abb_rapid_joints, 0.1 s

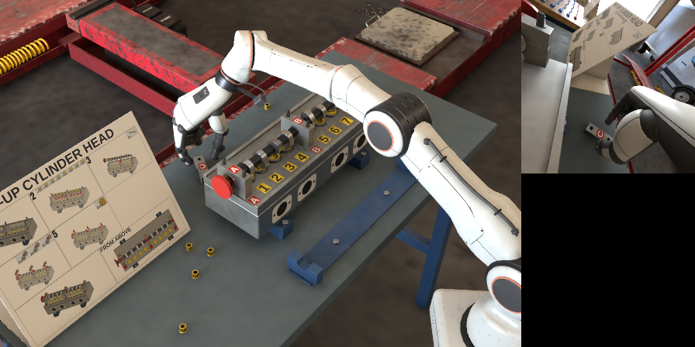R joints 44 59 41 14 80 -100, 706 -439 54, 0 0 -100, 93 38 0, 22, tips 22 36 177, 21 97 178, 9 61 106, -14 57 94, -30 56 85. Torso joints 416. Base. Camera 478 805 1178, 5 -73 -68, -100 -7 0
MoveAbsJ [43.9,59.3,41.2,13.9,79.8,-99.6], vmax, fine, tool0;
g_MoveTo 22.5;
Set_thumb [21.6,35.5,177.0];
Set_index [21.5,97.2,178.2];
Set_middle [9.0,61.4,105.8];
Set_ring [-14.1,57.5,93.9];
Set_little [-30.4,55.5,84.6];
Set_torso [415.8];
Set_base [0.0,0.0,0.0];

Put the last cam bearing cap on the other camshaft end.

MoveAbsJ [43.9,59.3,41.4,14.0,79.6,-99.6], vmax, fine, tool0;
g_MoveTo 20.7;
Set_thumb [21.5,38.0,177.1];
Set_index [21.3,95.5,178.1];
Set_middle [8.9,61.6,106.1];
Set_ring [-14.2,57.3,94.6];
Set_little [-29.9,55.6,85.2];
